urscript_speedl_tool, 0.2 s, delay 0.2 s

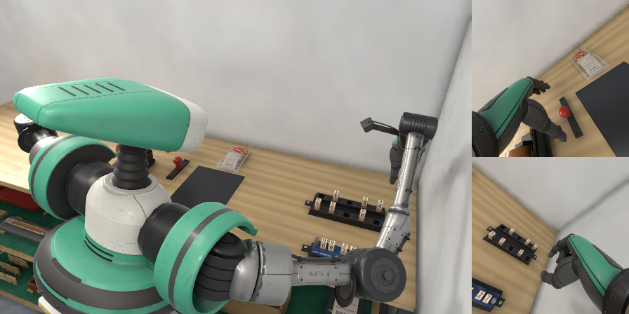R 421 562 852, 2 100 1, 37 -2 93, 20, tips 15 23 124, 16 72 125, 6 44 74, -10 40 66, -22 39 59. L -196 676 1219, 2 100 4, -39 4 -92, 96, tips 15 12 123, 21 -106 124, 4 -106 125, -13 -107 122, -28 -104 102. Base. Camera 807, 1 52 86, 100 -2 0

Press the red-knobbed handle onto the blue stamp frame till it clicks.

speedl(in_tool([-0.034, 0.053, -0.071, 0.00, 0.00, 0.00]), a=5) # right
rq_move(202) # right
set_thumb([0.000, 0.000, 0.000]) # right
set_index([0.000, 0.000, 0.000]) # right
set_middle([0.000, 0.000, 0.000]) # right
set_ring([0.000, 0.000, 0.000]) # right
set_little([0.000, 0.000, 0.000]) # right
speedl(in_tool([-0.004, 0.001, 0.025, 0.00, 0.00, 0.00]), a=5) # left
rq_move(0) # left
set_thumb([0.000, 0.000, 0.000]) # left
set_index([0.000, 0.000, 0.000]) # left
set_middle([0.000, 0.000, 0.000]) # left
set_ring([0.000, 0.000, 0.000]) # left
set_little([0.000, 0.000, 0.000]) # left
set_base([0.000, 0.000, 0.00])
